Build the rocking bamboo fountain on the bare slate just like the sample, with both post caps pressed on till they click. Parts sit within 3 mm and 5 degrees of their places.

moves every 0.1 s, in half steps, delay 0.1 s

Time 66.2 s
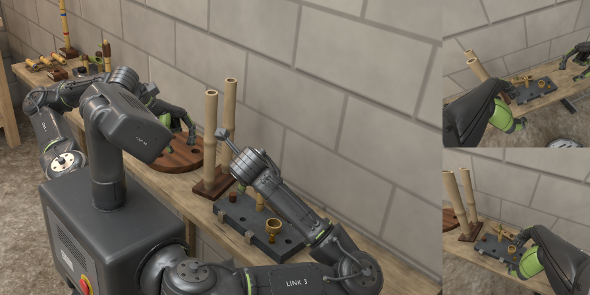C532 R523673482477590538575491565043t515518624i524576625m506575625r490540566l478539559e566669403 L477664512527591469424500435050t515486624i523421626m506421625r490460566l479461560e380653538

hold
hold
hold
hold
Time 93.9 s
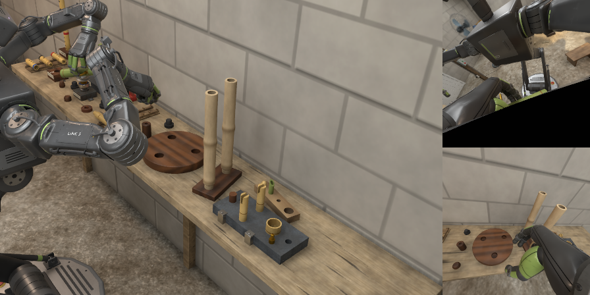C532 R441663576489591541597500525051t515514625i524579625m506580625r490540566l479539560e446645481 L378670641493599510533493594026t515475624i523434625m506434625r490458556l478458551e327648677

L497502498503524499500e509480493
L498502499501516498500
Le504494498
hold
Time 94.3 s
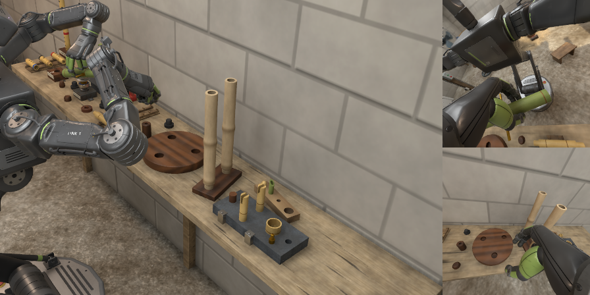C532 R441664576489591541597500525051t515514625i524579625m506580625r490540566l479539560e446645481 L378671641496599513550491586026t515475624i523434625m506434625r490458556l478458551e329644675

hold
hold
B500499500
B500495500
B500491500
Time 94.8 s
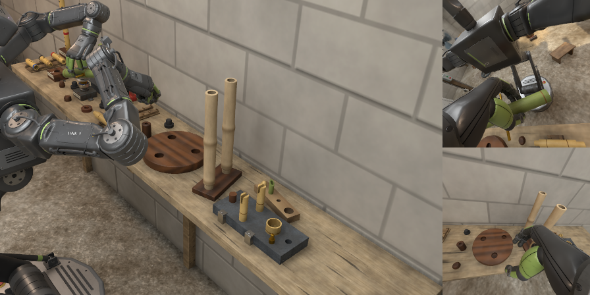C532 R441663576489591541597500525051t515514625i524579625m506580625r490540566l479539560e446645481 L378671641496599513550491586026t515475624i523434625m506434625r490458556l478458551e329644675

B500486500
B500481500
B500475500
B500471499
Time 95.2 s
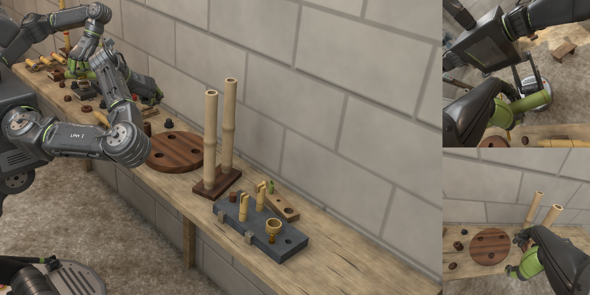C532 R445663572490591540597500525051t515514625i524579625m506580625r490540566l479539560e450645477 L381671637496599512550491586026t515475624i523434625m506434625r490458556l478458551e333644671

B500467499
B501462499
B501458500
B500455500
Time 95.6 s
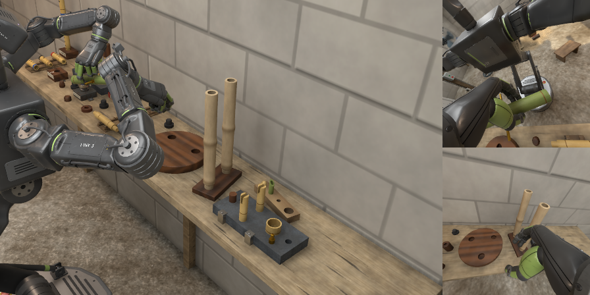C532 R454663561490591541597500525051t515514625i524579625m506580625r490540566l479539560e459645466 L390671626496599512551491586026t515475624i523434625m506434625r490458556l478458551e342644660

B500451500
B500447499
B501445499
B501441499
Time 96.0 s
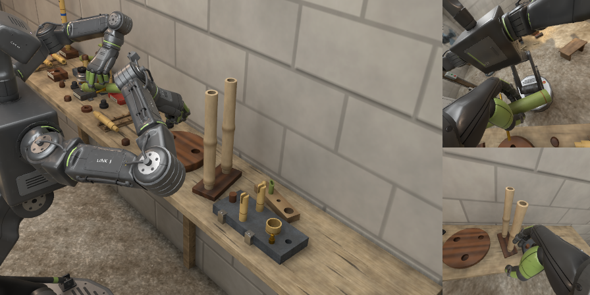C532 R467663545490591541597500525051t515514625i524579625m506580625r490540566l479539560e472645450 L404671610496599512551491586026t515475624i523434625m506434625r490458556l478458551e355644644

B501439499
B500437499
B500435499
B500434500
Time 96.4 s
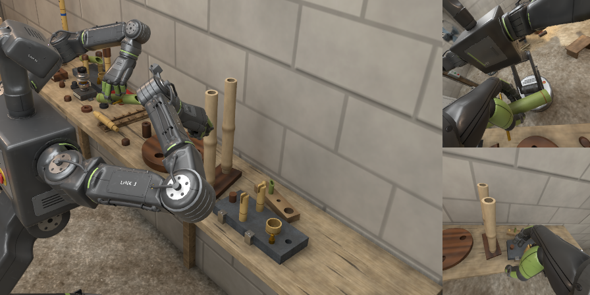C532 R484663525490591541597500525051t515514625i524579625m506580625r490540566l479539560e488645430 L421671590496599513551491586026t515475624i523434625m506434625r490458556l478458551e372644624

B501432500
B501432499
B500431499
B500430499
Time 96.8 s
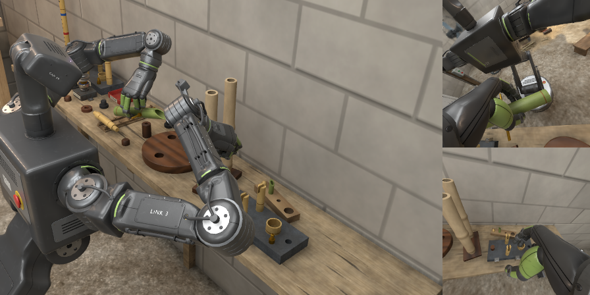C532 R503663502490591541597500525051t515514625i524579625m506580625r490540566l479539560e507645407 L440671567496599513551491586026t515475624i523434625m506434625r490458556l478458551e391644602

B500432499
B500432499
B500433499
B501434499
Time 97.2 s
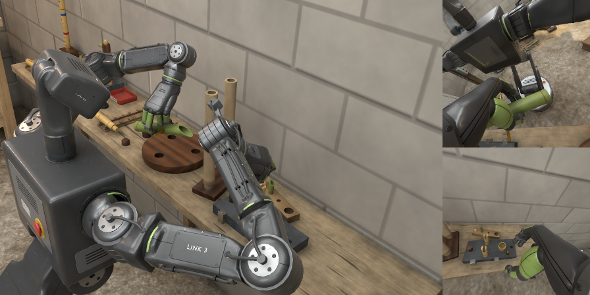C532 R522663478490591541597500524051t515514625i524579625m506580625r490540566l479539560e525645384 L459671544496599513551491585026t515475624i523434625m506434625r490458556l478458551e410644579

B501435499
B501437500
B500439500
B500442499
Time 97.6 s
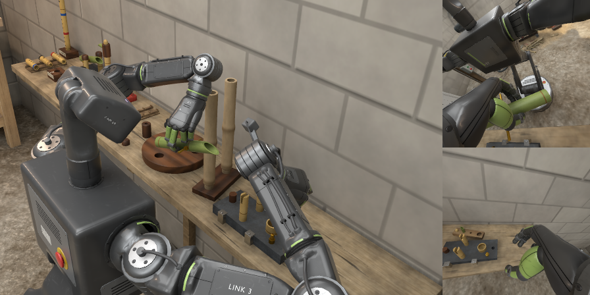C532 R540663457490591541597500524051t515514625i524579625m506580625r490540566l479539560e543645362 L477671522496599513551491585026t515475624i523434625m506434625r490458556l478458551e428644558

B500445499
B501449499
B501452500
B500456500
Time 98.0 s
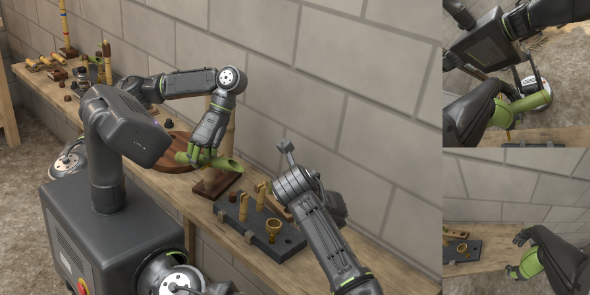C532 R555663438490591541597500524051t515514625i524579625m506580625r490540566l479539560e558645343 L492671503496599513552491585026t515475624i523434625m506434625r490458556l478458551e444644539

B500460500
B500464499
R495496501500500500500 B500468499
B500473500
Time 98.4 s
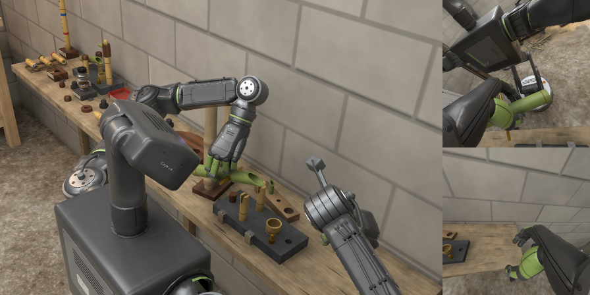C532 R567663423490591541597500524051t515514625i524579625m506580625r490540566l479539560e571645327 L505671488496599513552491585026t515475624i523434625m506434625r490458556l478458551e457644523

B500477500
B500482500
B500487500
B500492500
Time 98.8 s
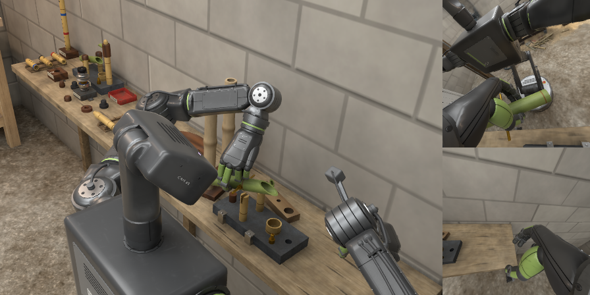C532 R573663416490591541597500524051t515514625i524579625m506580625r490540566l479539560e576645322 L510671482496599513552491585026t515475624i523434625m506434625r490458556l478458551e461644518

hold
hold
hold
L501510517503504499500e498494499
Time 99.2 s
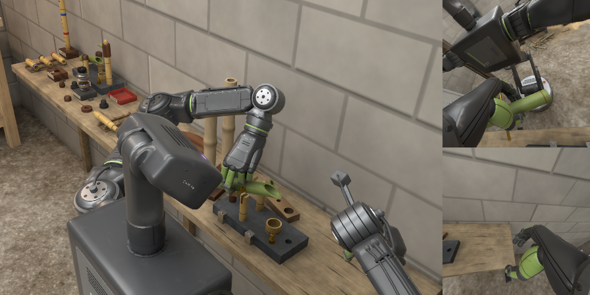C532 R574663415490591541597500524051t515514625i524579625m506580625r490540566l479539560e577645320 L511671480496599513552491585026t515475624i523434625m506434625r490458556l478458551e463644516

L507522535503508499500e497488498
L512534554504510500500e492484498
L514544571505512499500e496478495
L516550584505512499500e501478494
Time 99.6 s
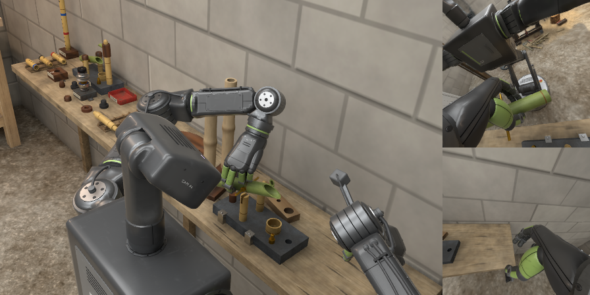C532 R574663415490591541597500524051t515514625i524579625m506580625r490540566l479539560e577645320 L513676487497599515556490582026t515475624i523434625m506434625r490458556l478458551e462642516

L517552589505512499500e510480492
L519552590507512500500e519482488
L519552590507512500500e528492488
L519552590505512499500e532502489
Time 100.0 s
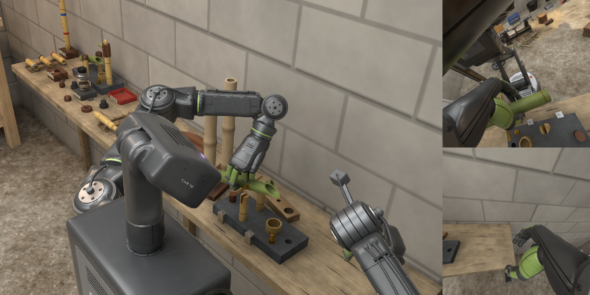C532 R574663415490591541597500524051t515514625i524579625m506580625r490540566l479539560e577645320 L517687506498598518563487577026t515475624i523434625m506434625r490458556l478458551e464637514

L518554587505514499500
L515554576507514500500
L512552563507512500500
L507546539505508499500
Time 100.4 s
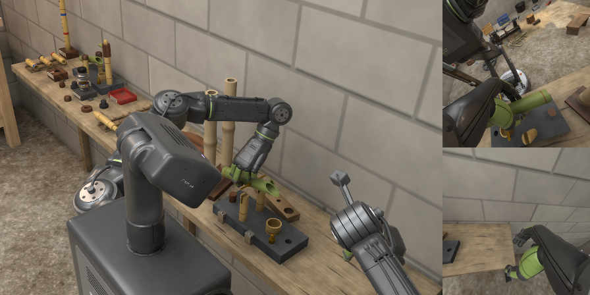C532 R574663415490591541597500524051t515514625i524579625m506580625r490540566l479539560e577645320 L522700527500597522570484569026t515475624i523434625m506434625r490458556l478458551e472643512

L504534516
L500518504501502498500
hold
L498498499
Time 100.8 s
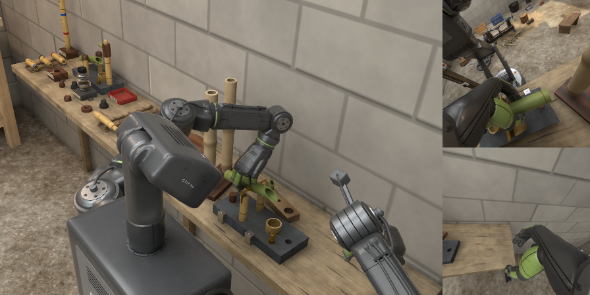C532 R574663415490591541597500524051t515514625i524579625m506580625r490540566l479539560e577645320 L523707531501597524572482567026t515475624i523434625m506434625r490458556l478458551e474646512

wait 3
L498498499
hold
hold
L498500499
L497504501497500501500
L499506502495500501500
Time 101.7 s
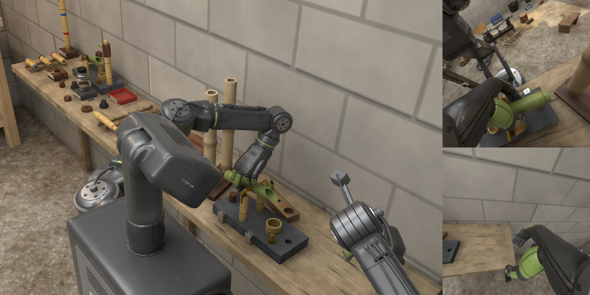C532 R574663415490591541597500524051t515514625i524579625m506580625r490540566l479539560e577645320 L523707531502597524572482567026t515475624i523434625m506434625r490458556l478458551e474646512

L499506502493500500500
L499506502493502500500
L497506501493502500500
L497506501496500500500
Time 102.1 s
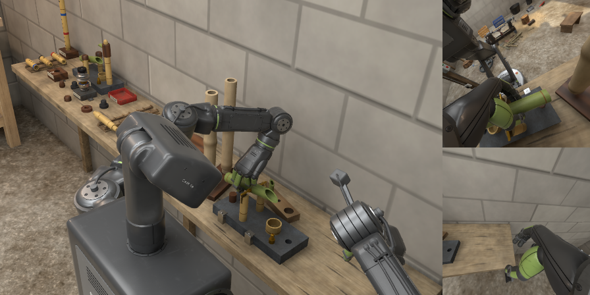C532 R574663415490591541597500524051t515514625i524579625m506580625r490540566l479539560e577645320 L523709531501598519572486568026t515475624i523434625m506434625r490458556l478458551e475648512

L497508501
L498510499
L498510499
L498508499
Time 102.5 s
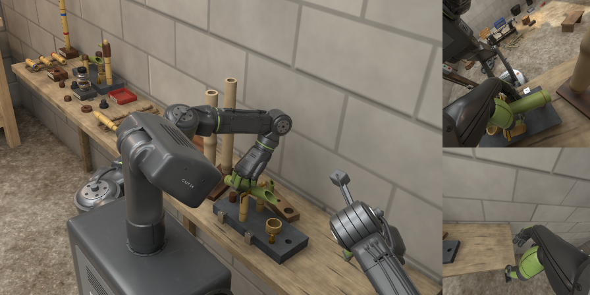C532 R574663415490591541597500524051t515514625i524579625m506580625r490540566l479539560e577645320 L523711531501599517572488568026t515475624i523434625m506434625r490458556l478458551e476650512

L498508499e505502499
L498510499e506498497
L498508499e505502499
L498508499
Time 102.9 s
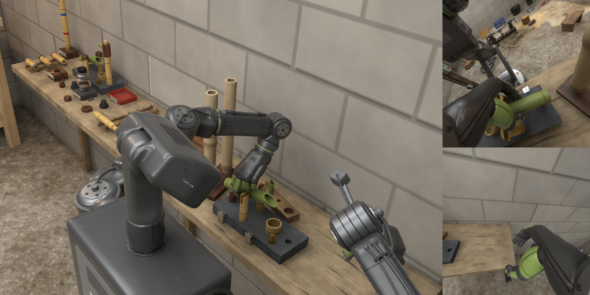C532 R574663415490591541597500524051t515514625i524579625m506580625r490540566l479539560e577645320 L523714531501598517573488568026t515475624i523434625m506434625r490458556l478458551e476650512

L497510501
L497510501
L498508499
L498506499
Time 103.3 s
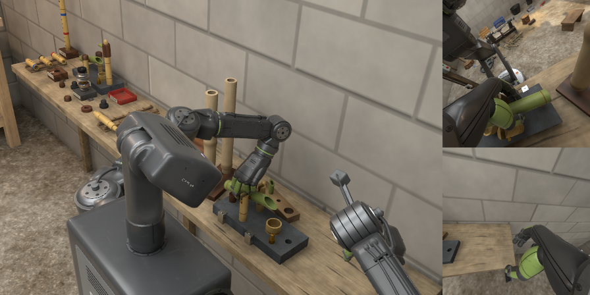C532 R574663415490591541597500524051t515514625i524579625m506580625r490540566l479539560e577645320 L524716531501598517572487568026t515475624i523434625m506434625r490458556l478458551e477652512

Lt502477493m500509497r500499500
hold
hold
R505508508 Lt501488497i499507498m500505498
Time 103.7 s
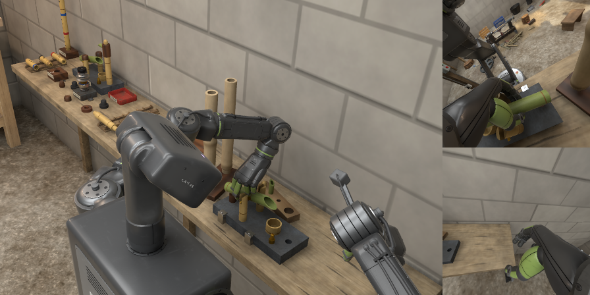C532 R574663415490591541597500524051t515514625i524579625m506580625r490540566l479539560e577645320 L524717531501598517572487568026t515475624i523434625m506434625r490457556l478458551e477652512

R512518514498498499500 Lt500501500i500501500m499500500r500501500
R519524518 L498498499t500502500i500498500m500498500
R521528519498498499500 L497494498t500504500i500496500m500496500
R516524516498500499500 L498480496t500509500i500488500m500489500r500501502l500501501
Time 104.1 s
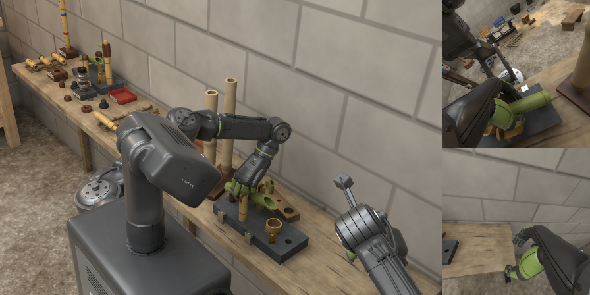C532 R578669418490591540597500525051t515514625i524579625m506580625r490540566l479539560e578646322 L524717531501598517572487568031t515478624i523432626m506431625r490458556l478458551e477652512

R510516511498500499500 L497464494t500510500i500488500m500489501l500502505
R504506505 L496452491t500506500i500492500r500501506l500501504
L494444487r500501504l501502504
L482442480l501501504e475464504
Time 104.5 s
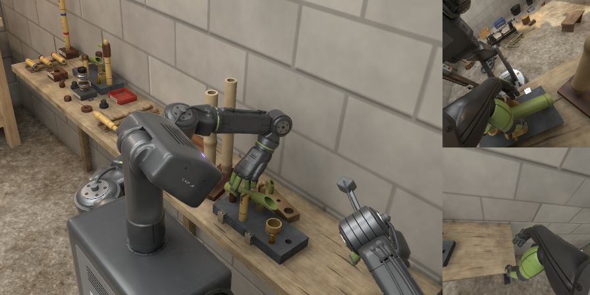C532 R580671420490592539597500525051t515514625i524579625m506580625r490540566l479539560e579647323 L523709530501598517572487568050t515486624i523421626m506421626r490459560l478460555e475649512

L464446470r500500502l501501504e454460510
L443452459e432464518
L426460452r500500502e414470519
L418464447r500500502e411476517
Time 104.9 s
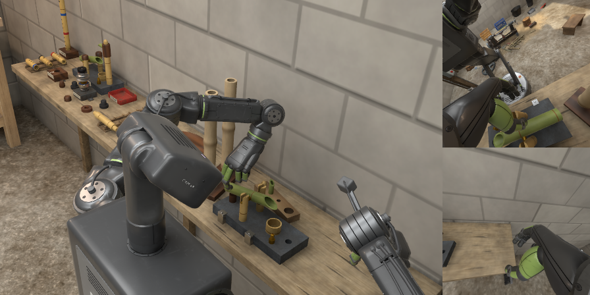C532 R580671420490592539597500525051t515514625i524579625m506580625r490540566l479539560e579647323 L512697521501598518573487567051t515486624i523421626m506421626r490459563l479461559e460639516

L416466446497500501500e414482512
L418466447r500500502e417486507
L419468448e422492503
L428472453e430496500
